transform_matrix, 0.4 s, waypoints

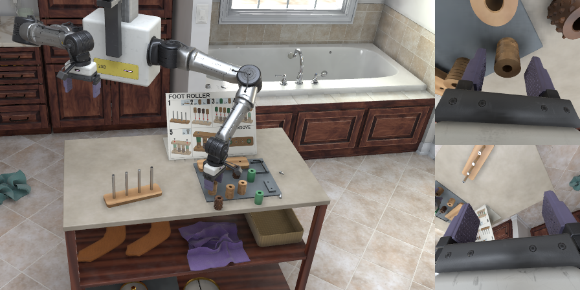R 540 61 470, 0 0 -100, 0 -100 0, 94. L 385 533 61, 0 0 -100, 94 -34 0, 58. Base. Camera 1970 786 1281, -83 -13 -54, -21 97 9
right matrix: 1.000 0.000 0.000 0.540 0.000 -1.000 0.000 0.061 0.000 0.000 -1.000 0.470; gripper: 0.094
left matrix: 0.338 0.941 -0.005 0.385 0.941 -0.338 -0.001 0.533 -0.003 -0.004 -1.000 0.061; gripper: 0.058
base: 0.000 0.000 0.000

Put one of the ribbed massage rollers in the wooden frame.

left matrix: 0.337 0.941 -0.002 0.384 0.941 -0.337 -0.001 0.533 -0.002 -0.001 -1.000 0.059; gripper: 0.027
